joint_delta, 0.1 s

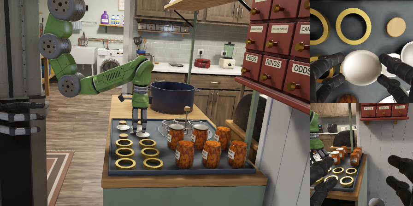R joints 5 -52 83 46 122 -93 14, 434 39 232, 31 95 0, 95 -31 1, 81, tips 18 -49 147, 18 48 147, -18 48 147, -18 -48 147. L joints 48 -18 33 101 113 155 39, 292 457 91, 0 0 -100, -89 45 0, 51, tips 19 34 147, 18 -33 147, -18 -33 147, -18 34 147. Torso joints 812. Base. Camera 1179 -80 485, -79 55 -27, 55 83 7

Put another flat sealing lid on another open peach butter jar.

R501500500500501498501499t500500500i500500500m500500500r500500500 L456576540400456556490485t500498500i500504499m500504499r500496499 B500500500
